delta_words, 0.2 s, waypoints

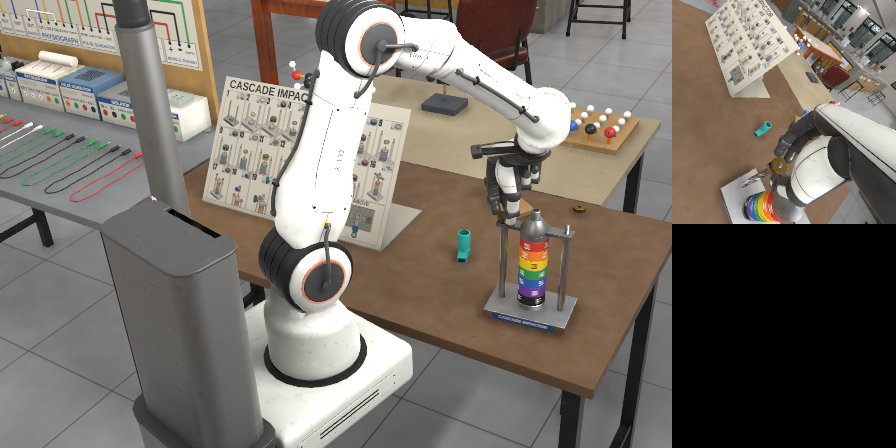R 276 851 1409, 2 100 0, -11 0 99, 28, tips 21 42 176, 34 92 178, 9 91 178, -14 57 86, -31 57 77. Base. Camera 1083, -4 52 85, 100 7 0

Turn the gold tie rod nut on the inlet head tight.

R right 1 down 1 ccw 23 tipleft 1 open 2t501499500i500500500m500501500r500500506l501498506 B500500500
